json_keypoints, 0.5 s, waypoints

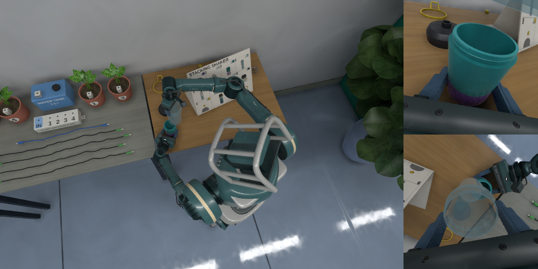R 531 11 1069, 0 0 -100, -41 91 0, 83. L 533 51 818, 55 -75 -37, -80 -60 1, 71. Base. Camera -18 300 2194, 28 -26 -93, -62 -78 3
{"right": {"points": [531.6, 11.2, 1188.8, 552.0, -36.1, 1069.0, 510.5, 57.6, 1068.7]}, "left": {"points": [466.5, 140.9, 861.9, 496.5, 24.0, 818.2, 569.3, 78.5, 817.2]}, "base": [0.0, 0.0, 0.000]}

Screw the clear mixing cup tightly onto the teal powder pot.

{"right": {"points": [549.8, 41.2, 1178.0, 576.6, 2.4, 1058.1, 524.1, 79.9, 1057.9]}, "left": {"points": [466.5, 140.8, 862.0, 500.1, 26.8, 818.0, 565.7, 76.0, 817.0]}}
